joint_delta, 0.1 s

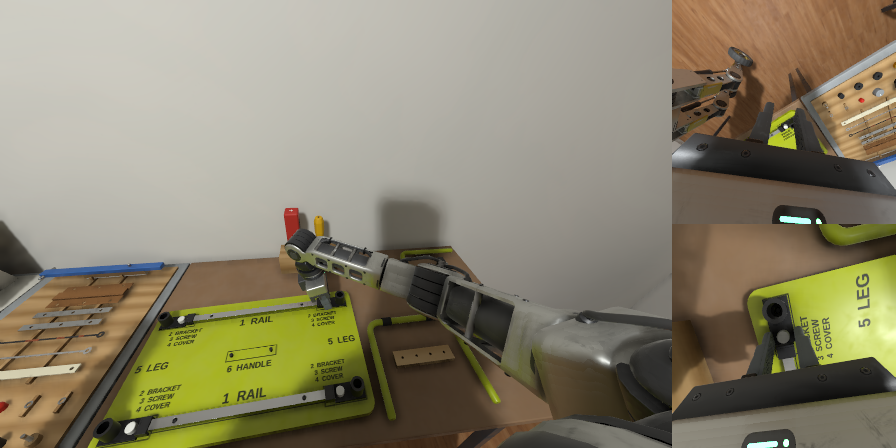R joints 51 19 -58 68 42 -102 144, 500 -190 35, -8 -24 -97, -96 29 0, 29. L joints 69 101 -60 128 -81 94 -40, 279 399 264, 1 -1 -100, 92 38 0, 29. Torso joints 469. Base. Head -26 34. Camera 120 -38 561, 75 -36 -55, -43 -90 0

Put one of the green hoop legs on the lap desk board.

R501501501503500497501500 B500500500
